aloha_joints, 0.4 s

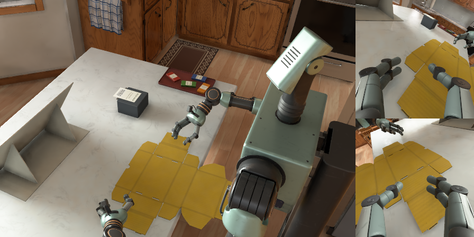R joints -10 39 104 95 -67 27, 441 -220 979, 29 82 -50, 89 -42 -17, 49, tips 0 -34 146, 12 33 147, -12 33 147. L joints -1 24 98 84 -63 40, 521 179 983, 46 -79 -40, -76 -58 30, 56, tips 0 37 145, 12 -36 146, -12 -36 146. Torso joints 814. Base. Camera 58 787 2073, 27 -69 -67, -91 -41 4
[-0.014, 0.426, 1.705, 1.466, -1.100, 0.692, 0.45, 0.000, 0.037, 0.145, 0.012, -0.036, 0.146, -0.012, -0.036, 0.146, -0.167, 0.684, 1.810, 1.657, -1.165, 0.475, 0.39, 0.000, -0.034, 0.146, 0.012, 0.033, 0.147, -0.012, 0.033, 0.147, 0.814, 0.000, 0.000, 0.000]

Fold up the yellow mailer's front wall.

[0.251, 0.292, 1.401, 1.449, -1.276, 1.080, 0.47, 0.000, 0.039, 0.145, 0.012, -0.038, 0.146, -0.012, -0.038, 0.146, -0.409, 0.808, 2.169, 1.550, -1.061, 1.147, 0.39, 0.000, -0.034, 0.146, 0.012, 0.033, 0.147, -0.012, 0.033, 0.147, 0.814, 0.000, 0.000, 0.000]
